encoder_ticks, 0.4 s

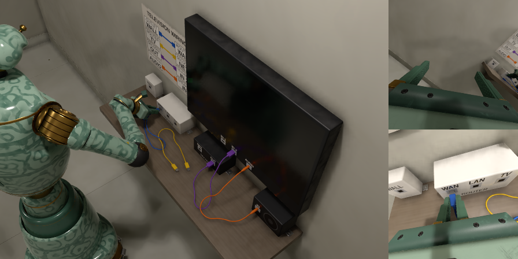R joints 41 33 -62 105 26 -98 -70, 548 -206 855, 73 -25 -64, -32 -95 0, 14. L joints -45 59 -28 94 -95 -82 29, 215 418 798, 99 -10 -7, -6 -92 38, 110. Torso joints 337. Base. Camera -383 -1091 2169, 54 38 -75, 57 -82 -1
2515,2426,1343,3238,2342,930,1256,14,1540,2715,1732,3117,968,1119,2377,110,337,0,0,2048

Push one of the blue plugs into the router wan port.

2522,2425,1343,3227,2344,941,1248,0,1541,2715,1732,3117,968,1120,2376,110,337,0,0,2048
